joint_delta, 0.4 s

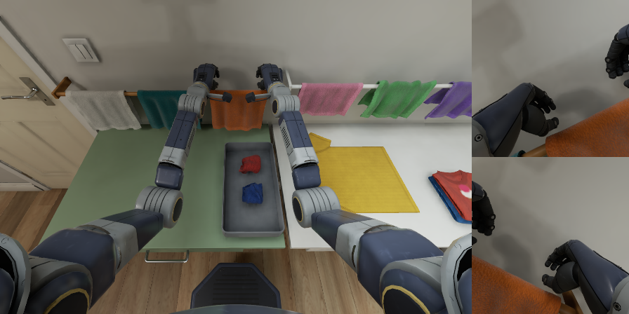R joints -5 44 -4 55 8 -15 3, 791 -93 1108, 71 21 -68, 69 0 72, 15, tips 15 32 124, 21 62 125, 4 62 125, -13 63 122, -27 65 109. L joints -8 44 -3 55 -3 -15 13, 789 77 1109, 71 -20 -68, -69 -1 -72, 16, tips 15 -31 125, 21 -62 126, 4 -62 125, -12 -63 122, -28 -65 109. Torso joints 708. Base. Head 0 55. Camera 107 0 1559, 57 0 -82, 0 -100 0

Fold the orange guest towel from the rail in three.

R500497499497501507499501t500500500i500500500m500500500r500500500l500500500 L496497505492494512502501t500500500i500500500m500501499r500500500l500500500 B500500500
